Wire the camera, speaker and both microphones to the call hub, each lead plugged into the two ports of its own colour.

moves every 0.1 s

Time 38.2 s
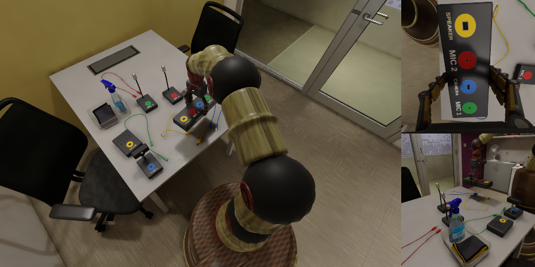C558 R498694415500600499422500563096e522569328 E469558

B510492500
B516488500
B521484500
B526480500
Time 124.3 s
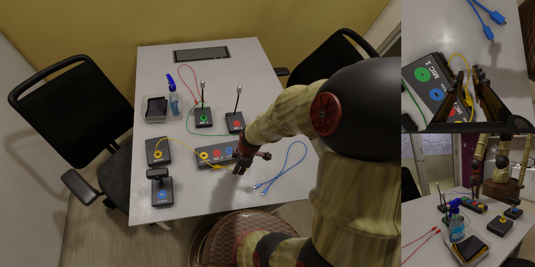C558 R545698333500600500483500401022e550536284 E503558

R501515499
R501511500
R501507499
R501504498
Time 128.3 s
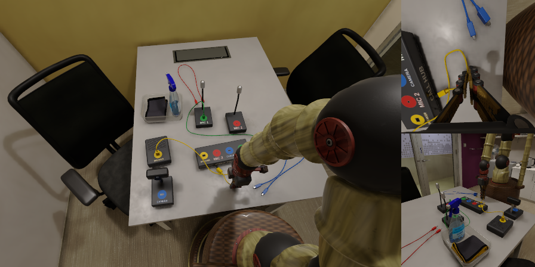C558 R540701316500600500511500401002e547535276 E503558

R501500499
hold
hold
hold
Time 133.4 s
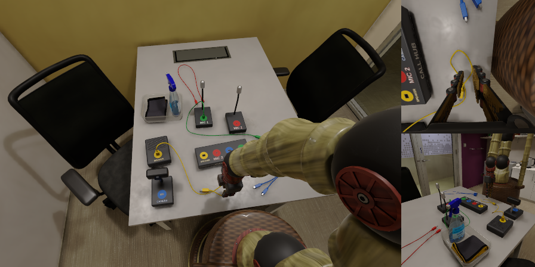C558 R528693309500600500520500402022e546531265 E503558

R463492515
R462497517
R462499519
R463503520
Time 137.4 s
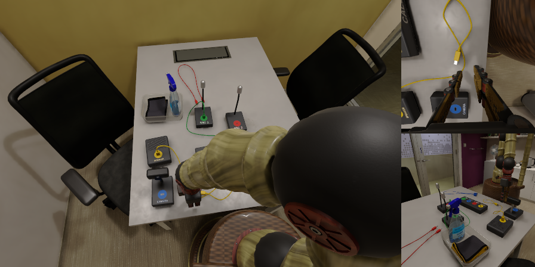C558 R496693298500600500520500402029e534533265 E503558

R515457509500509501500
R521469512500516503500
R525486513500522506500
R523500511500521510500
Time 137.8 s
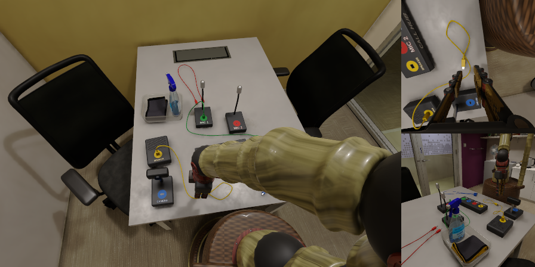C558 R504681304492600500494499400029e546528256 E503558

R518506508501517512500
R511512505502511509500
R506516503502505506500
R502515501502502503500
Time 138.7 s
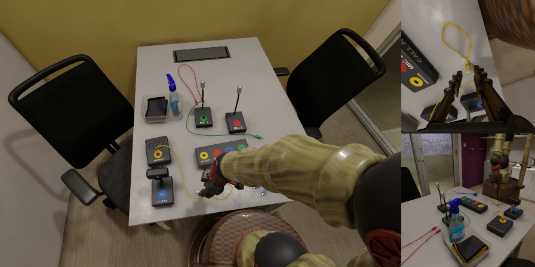C558 R508689307479598504480500402029e548532256 E503558

R501508499500498500500
R501513500500496500500
R501515501500494500500
R501518500500495500500
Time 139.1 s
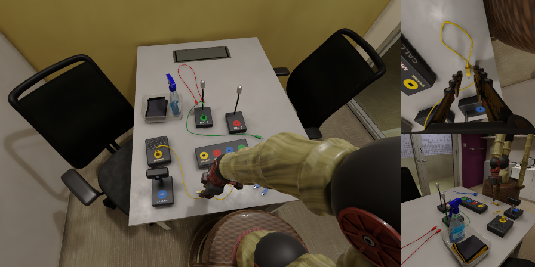C558 R508695307479598503486500401029e546535261 E503558

R501518500
R501514499
R501509499
R501505499
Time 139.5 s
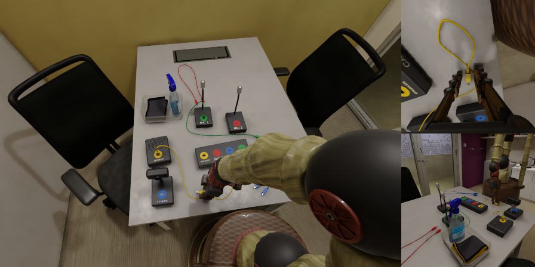C558 R508702307479598502488500401029e544540265 E503558

R501503499
R500501499
hold
hold
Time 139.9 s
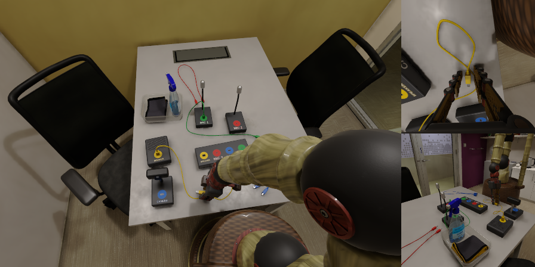C558 R508703307479598502488500401029e543541266 E503558

R500500499500500500471
R500501499
hold
hold
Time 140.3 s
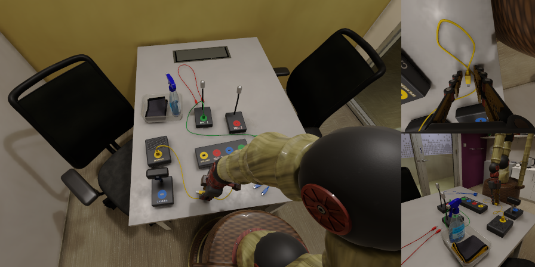C558 R508703307480598502488499401028e543541267 E503558

hold
hold
R501500501
hold
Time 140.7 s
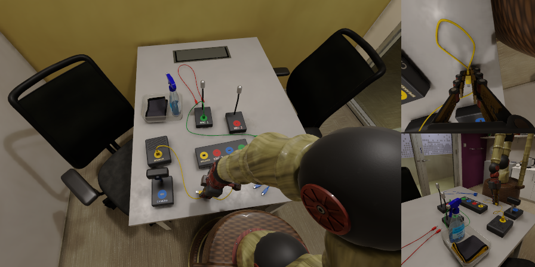C558 R508703307480598502487499401014e543541267 E503558

hold
hold
hold
R501489500
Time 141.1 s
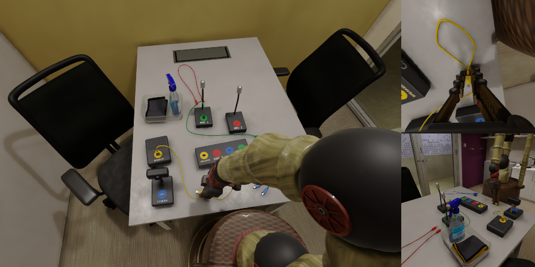C558 R508703307480598502487499401013e543541266 E503558

R500477500
R499463501
R497454503
R494447508496504500500
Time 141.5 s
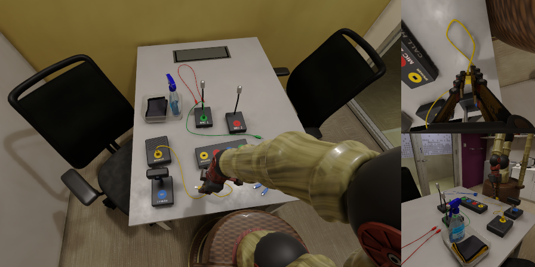C558 R507686309479598503487500401013e548533258 E503558

R492447513491509499500
R493457517484514499500
R494470518479519499500
R496481517477522499500
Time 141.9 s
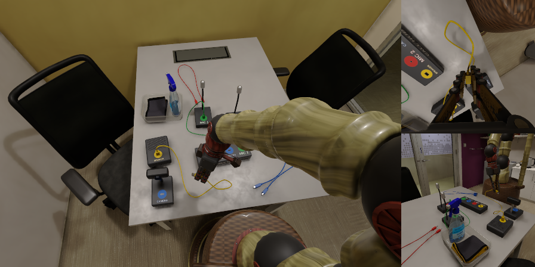C558 R504670316479596484465477409013e548528259 E503558

R498486516478522499500
R499489515478522499500
R499491515478522499500
R499493516477522499500
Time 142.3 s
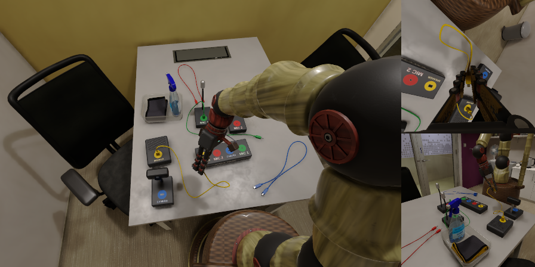C558 R503666322472588461439452437013e544530276 E503558

R500495517477522499500
R501496517478522499500
R502498517478522500500
R502499516478522500500
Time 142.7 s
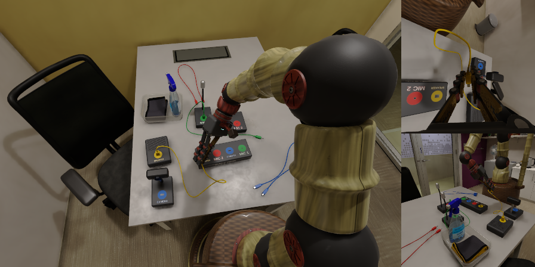C558 R503665330457572446424439478013e544537295 E503558

R503501516478522499500
R503502515478522499500
R504504515478522499500
R504505514478522499500
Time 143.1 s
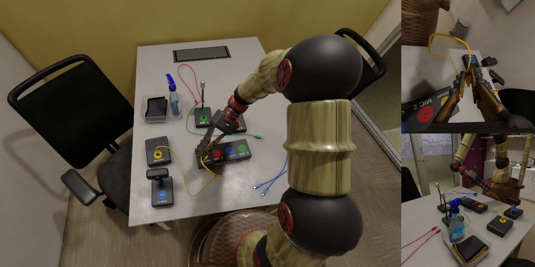C558 R504666336442556441422440518013e549546310 E503558

R505505513478522499500
R505505512479522499500
R505506511479522499500
R505507509479522500500
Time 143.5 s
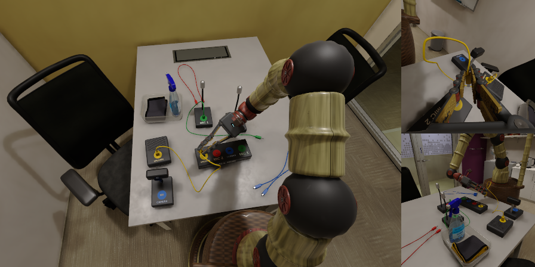C558 R506669342425539447434454559013e556555320 E503558

R506508508478522500500
R506508508478521499500
R506509507479521499500
R505510505481519499500
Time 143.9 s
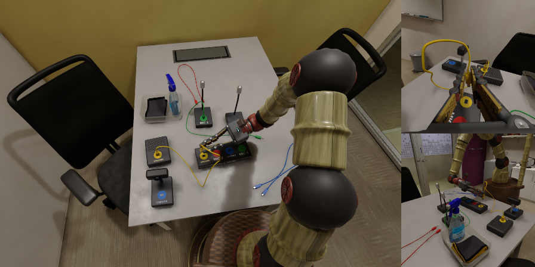C558 R508674346409524465461482590013e564562326 E503558

R506510504483517499500
R505513504487513499500
R504515503491509499500
R503514502
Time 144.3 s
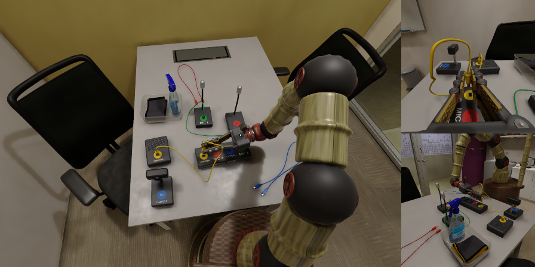C558 R510681348405519477477500597013e569568329 E503558

R502509501499502500500
R500503500
R500500498
hold
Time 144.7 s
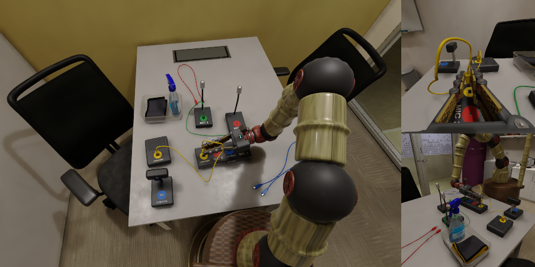C558 R510683348404519478478500598013e570570330 E503558

hold
hold
hold
R502503501
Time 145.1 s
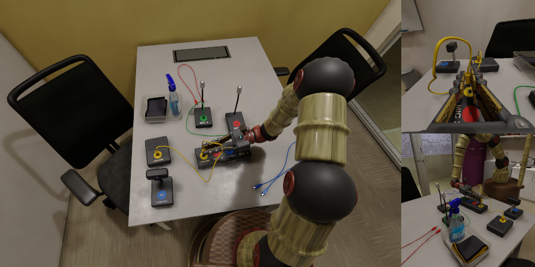C558 R510683349404519478478500598013e570570330 E503558

R504507503500499500500
R503508502
R501507500
R500505499
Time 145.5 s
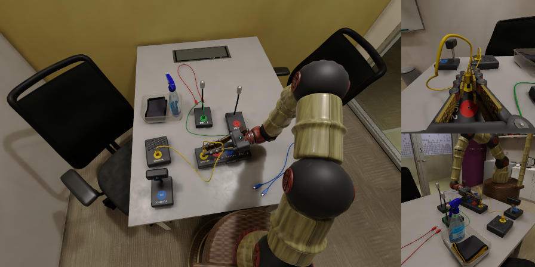C558 R511687349405519477477500597013e571574332 E503558

R500503499
R499502499
R499502499
R499503499
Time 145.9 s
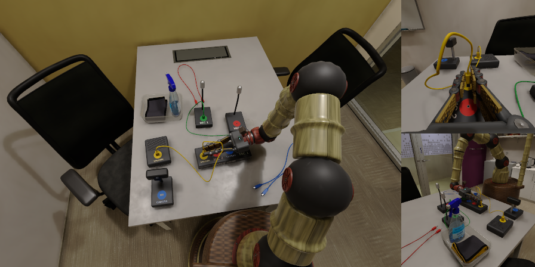C558 R510688350405519477477500597013e571575333 E503558

R500504499
R500505499
hold
hold
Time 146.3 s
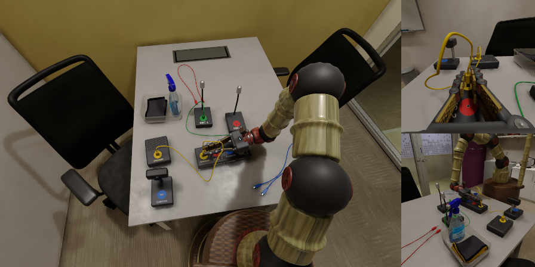C558 R510688350404518477477500597013e570577335 E503558

R500508499500500497500
R500512499
R500516499501501496500
R499518499501501494500
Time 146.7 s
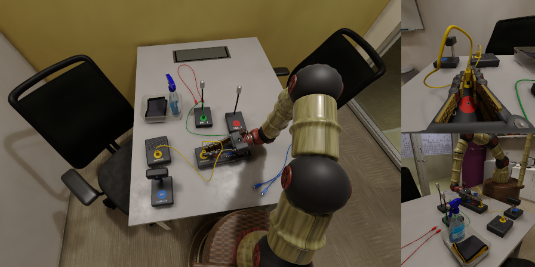C558 R510691350404519478478500597014e571578336 E503558

hold
hold
hold
hold
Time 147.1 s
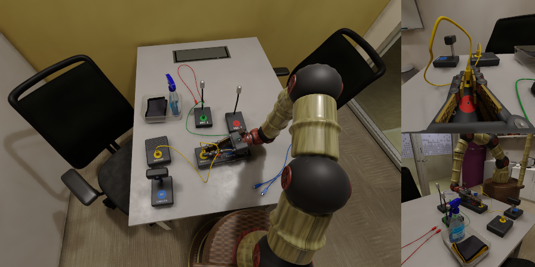C558 R510691351404519478477500597013e570578336 E503558

hold
hold
hold
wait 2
R500512499501500496500
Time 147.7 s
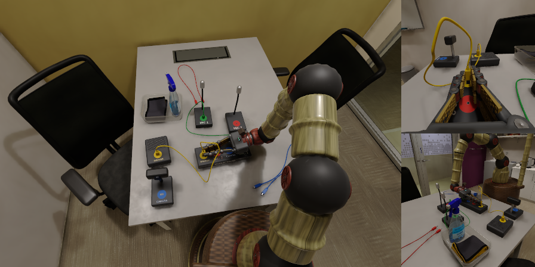C558 R510691351404519478477500597013e570578336 E503558

R500516499501500495500
R499518499
R499517499501501494500
hold
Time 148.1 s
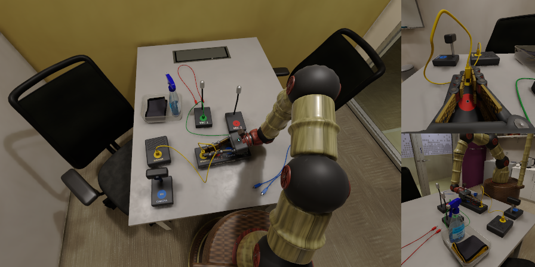C558 R510693351404519478477498597013e570580337 E503558

hold
hold
hold
R499517499
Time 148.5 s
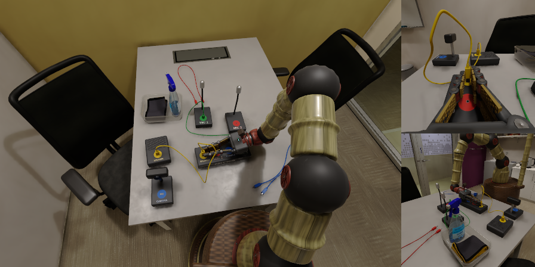C558 R510693352404519478477498597013e570580338 E503558

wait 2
R500513499499500494500
R500509499499500495500
R500504499499500496500
R501500499499500497500
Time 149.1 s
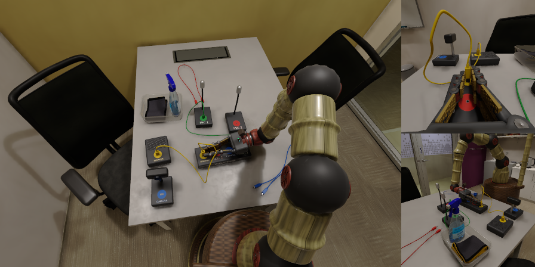C558 R510692351405519478477499597013e570579336 E503558

R501498499
R501496499500501499500
hold
hold
